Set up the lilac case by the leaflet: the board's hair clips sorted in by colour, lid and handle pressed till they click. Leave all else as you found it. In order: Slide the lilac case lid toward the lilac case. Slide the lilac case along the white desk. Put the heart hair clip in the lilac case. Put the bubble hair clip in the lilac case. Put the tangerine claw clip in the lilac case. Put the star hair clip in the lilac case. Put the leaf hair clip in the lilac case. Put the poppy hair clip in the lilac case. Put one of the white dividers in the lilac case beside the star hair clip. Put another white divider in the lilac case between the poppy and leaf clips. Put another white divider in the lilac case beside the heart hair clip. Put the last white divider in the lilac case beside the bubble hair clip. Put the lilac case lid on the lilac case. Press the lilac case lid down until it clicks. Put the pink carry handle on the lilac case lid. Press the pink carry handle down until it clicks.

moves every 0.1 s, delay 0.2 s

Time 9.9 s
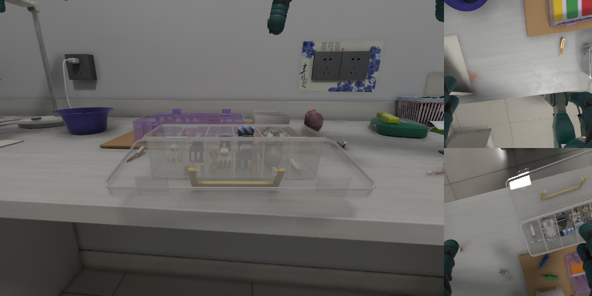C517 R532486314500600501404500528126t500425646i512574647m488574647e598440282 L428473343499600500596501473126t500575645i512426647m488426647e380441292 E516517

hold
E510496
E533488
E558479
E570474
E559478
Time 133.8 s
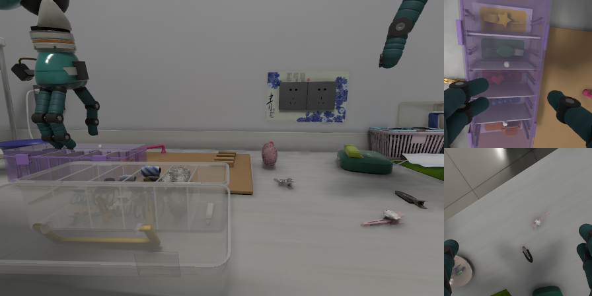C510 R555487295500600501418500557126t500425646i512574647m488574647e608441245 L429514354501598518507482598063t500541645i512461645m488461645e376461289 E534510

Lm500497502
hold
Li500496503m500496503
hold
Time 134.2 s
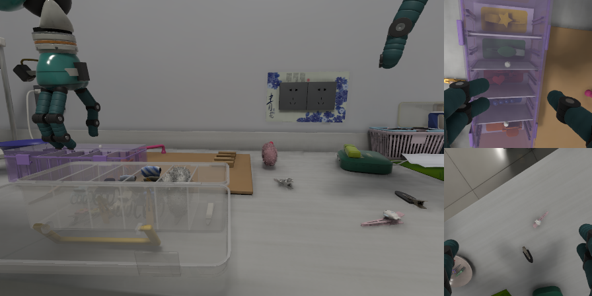C510 R556487296500600501418500557126t500425646i512574647m488574647e608441245 L429514354501599517508483598063t500541645i512461645m488461645e377461290 E534510

Lt500497500i500502502m500502502
L499505502t500488500i500511501m500511501e498505496
L500497504503498499500i500512500m500512500e499505498
L504490514502493498500t500488500i500512500m500512500
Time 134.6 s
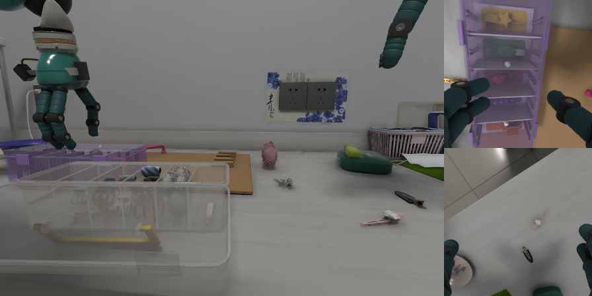C510 R555487296500600501418500557126t500425646i512574647m488574647e608441245 L429514354501599516508484598058t500538646i512463647m488463647e377461290 E534510

L509485523499486498500t500495500i500504500m500504500
L515488537496478497500t500496499i500503499m500503499
L519496549494472496500t500498500i500503500m500503500
L522501556494468496500t500495500i500505500m500505500
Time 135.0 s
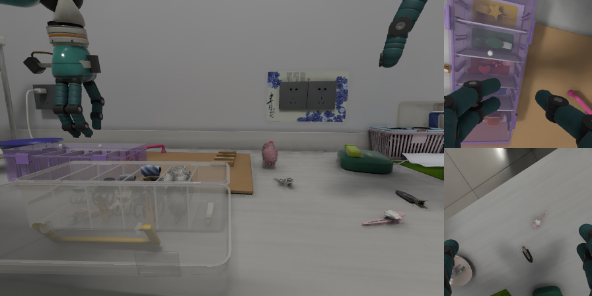C510 R556487295500600501418500557126t500425646i512574647m488574647e608441245 L433509364501599514487486598037t500527645i512473647m488473647e382457300 E534510

L523503559494466497500
L521510556494468498500t500498500i500501500m500501500
L519519551494471499500t500495499i500504499m500504499e553492542
L515519539496478500500t500499500i500501500m500501500
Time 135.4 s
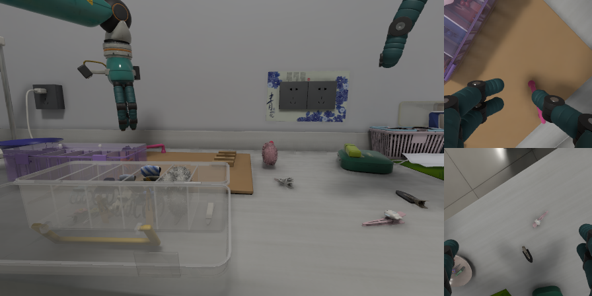C510 R556487296500600501418500557126t500425646i512574647m488574647e608441245 L442511388500600504441497581028t500523645i512477647m488477647e401450323 E534510

L511512527499485500500t500496499i500504499m500504499
L504508513500492500500t500501500i500500501m500500501
hold
L500500500t500502501
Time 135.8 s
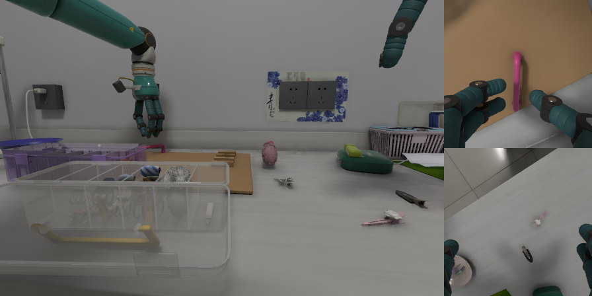C510 R555487295500600501418500557126t500425646i512574647m488574647e608441245 L446518401500600500423500564024t500521645i512480646m488480646e416450333 E534510

L501500500500500500500
L500500500
hold
hold
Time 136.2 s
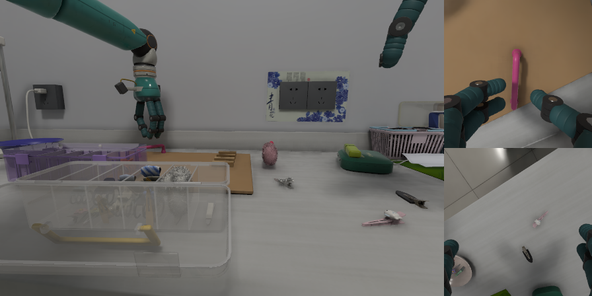C510 R555487296500600501418500557126t500425646i512574647m488574647e608441245 L446518401500600500423500564026t500522646i512479647m488479647e416450333 E534510

hold
L502508499
L503517497
L502521498
L500519500t500495500i500505500m500505500
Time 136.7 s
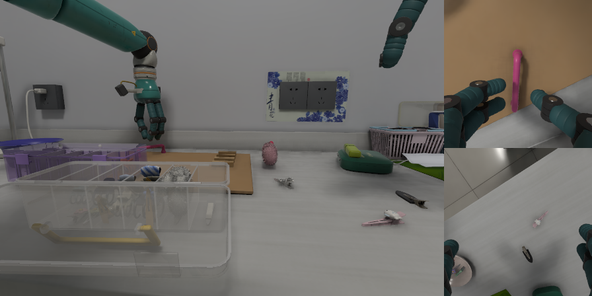C510 R555487296500600501418500557126t500425646i512574647m488574647e608441245 L447521400500600500423500564026t500522646i512479647m488479647e416451333 E534510

L500512500i500506500m500506500
Lt500495500i500506500m500506500
Lt500495500i500506500m500506500
Lt500495500i500506500m500506500
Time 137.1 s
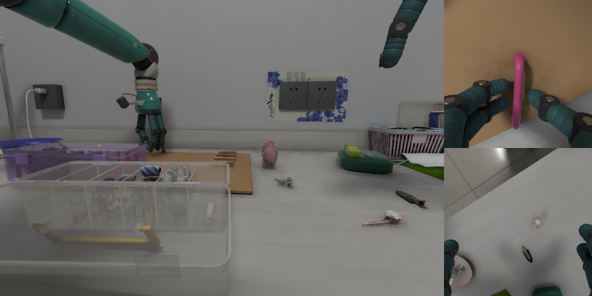C510 R555487296500600501418500557126t500425646i512574647m488574647e608441245 L447527400500600500423500564017t500518646i512484647m488484647e416452333 E534510

Lt500495500i500506500m500506500
Lt500495500i500507500m500507500
Lt500495500i500507499m500507499
Lt500497499i500503499m500503499
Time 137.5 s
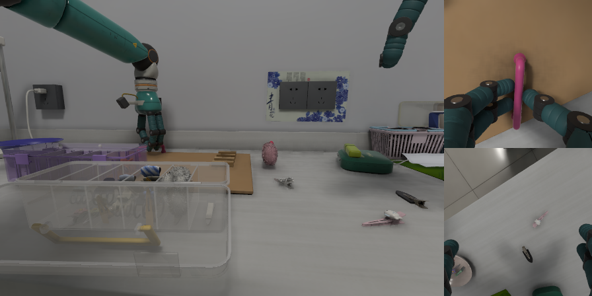C510 R555487296500600501418500557126t500425646i512574647m488574647e608441245 L447526400500600500423500564007t500513646i512489648m488489648e416452333 E534510

Lt500494497i500504497m500504497
Lt500490495i500506496m500506496
hold
L500499500i500508497m500507497
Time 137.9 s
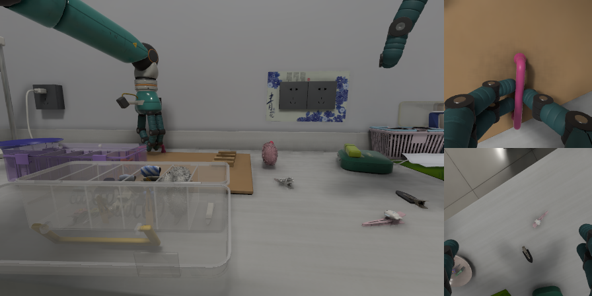C510 R555487296500600501418500557126t500425646i512574647m488574647e608441245 L447526400500600500423500564004t500512646i512490647m488490647e416452333 E534510

L500494500
L500486499500501500500
L498477495500503500500
L495471488500507500500
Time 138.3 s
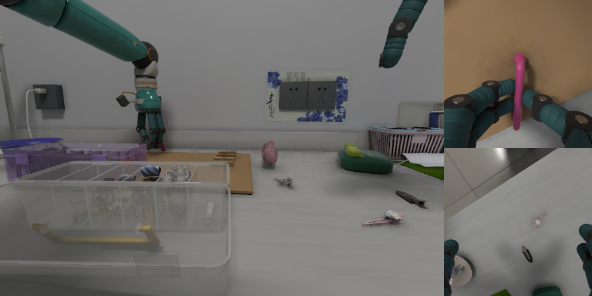C510 R555487296500600501418500557126t500425646i512574647m488574647e608441245 L447522400500600500424500565004t500512645i512491647m488490647e416452333 E534510

L490468474500513500500
L485470461500519500500
L481477451500525500500
L479486445500529500500
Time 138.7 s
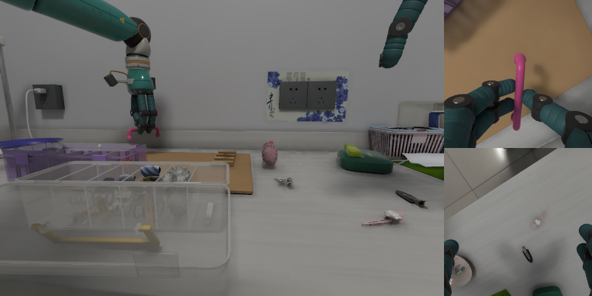C510 R555487296500600501418500557126t500425646i512574647m488574647e608441245 L443510389500600501437500577004t500512645i512491647m488490647e404449325 E534510

L478493441499531500500
L478498440499532501500e462520457
L479501444499529501500
L482502451499525500500
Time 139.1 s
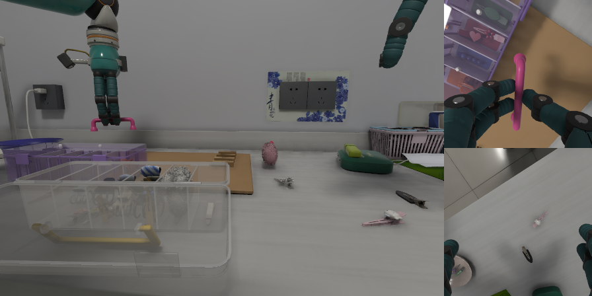C510 R555487296500600501418500557126t500425646i512574647m488574647e608441245 L434506365500600501477499597004t500512645i512491647m488490647e386455307 E534510

L487501465499519500500
L492500477499513500500e491502480
L496500488e496496489
Le499498497
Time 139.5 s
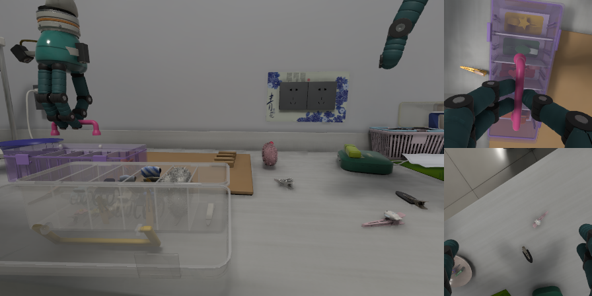C510 R556487296500600501418500557126t500425646i512574647m488574647e608442245 L428507349500600501506499600004t500512645i512491647m488490647e378461293 E534510

L500501500499500500500
hold
hold
L502503503501500500500
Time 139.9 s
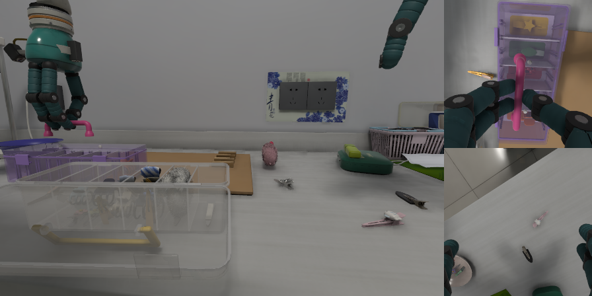C510 R555487296500600501418500557126t500425646i512574647m488574647e608441245 L428507348500600500507500600004t500512645i512491647m488490647e378460292 E534510

L504506506502500500500
L505507507502500501500
L505507507502499501500
L503507504
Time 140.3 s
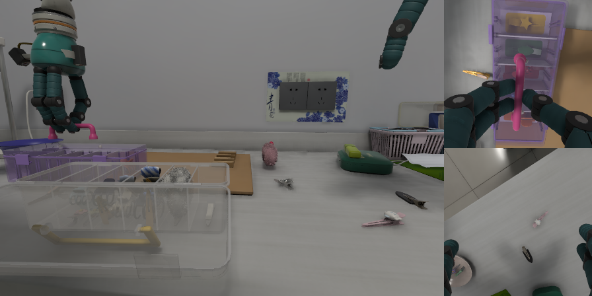C510 R555487296500600501418500557126t500425646i512574647m488574647e608441245 L429509350500600502507498600004t500512645i512491647m488490647e378459294 E534510

L501506502501500500500
L500505500
L500505500t500493497i500505498m500505498
Lt500498499i500502499m500502499
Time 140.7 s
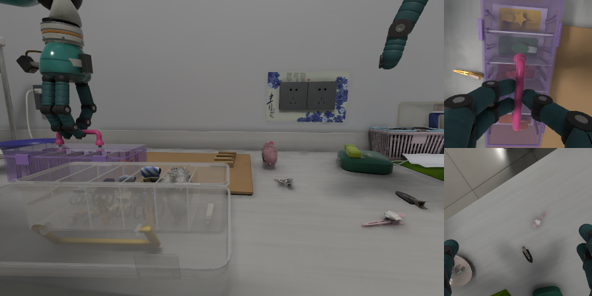C510 R555487296500600501418500557126t500425646i512574647m488574647e608441245 L430512351499600504507496600004t500512645i512491647m488490647e379459294 E534510

Lt500501500i500499500m500499500
Lt500502500i500498500m500498500
Lt500503500i500497500m500497500
Lt500504500i500496500m500496500
Lt500505500i500494500m500495500
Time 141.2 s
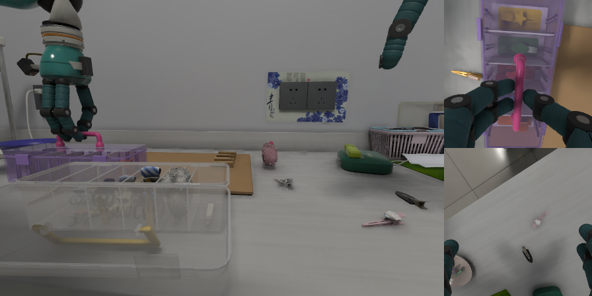C510 R555487296500600501418500557126t500425646i512574647m488574647e608441245 L430512351499600504507496600008t500514645i512489647m488488647e379459294 E534510

Lt500503500
Li500497500m500497500
hold
L500499500
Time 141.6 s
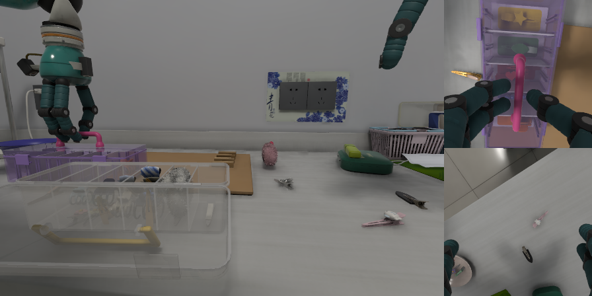C510 R555487296500600501418500557126t500425646i512574647m488574647e608441245 L430512351499600504507496600018t500518646i512483647m488484647e379459294 E534510

L500491500498501499500
L501484501495501499500
L501486505492501500500
L501493509490501501500
L502498511489500501500
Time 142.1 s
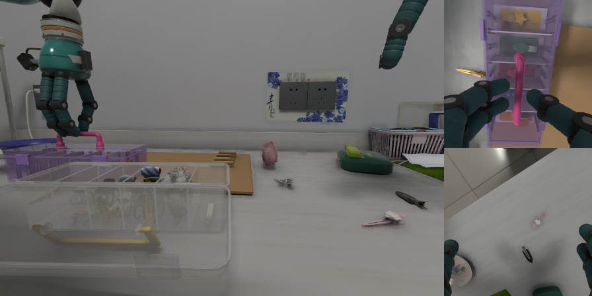C510 R555487295500600501418500557126t500425646i512574647m488574647e608441245 L430508351500600499508501600018t500518646i512483647m488483647e380457298 E534510

L502500511489500501500
L501500507
L500500502498500500500
hold
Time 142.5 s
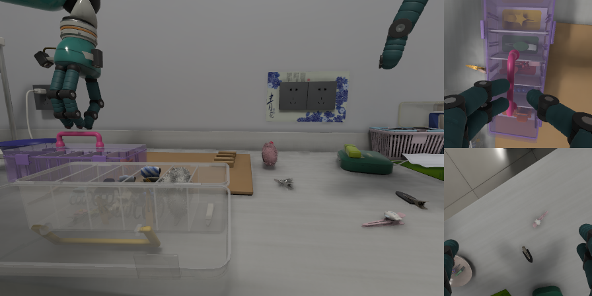C510 R555487296500600501418500557126t500425646i512574647m488574647e608441245 L430507355498599483508517598018t500518646i512483647m488483647e386454306 E534510

hold
L500504500
L500509500
L500510500
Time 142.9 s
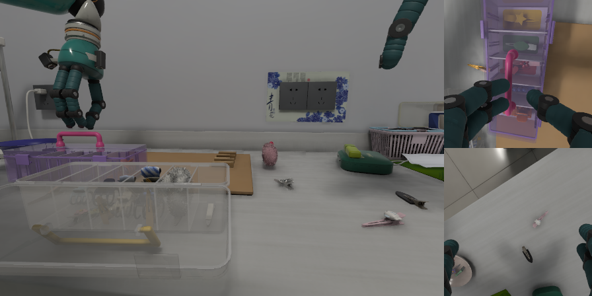C510 R555487296500600501418500557126t500425646i512574647m488574647e608441245 L430507355499598482508518598018t500518646i512483647m488483647e386454306 E534510

L500508500
L500508501e499504500
L500509502
L499510502i500502500m500502500
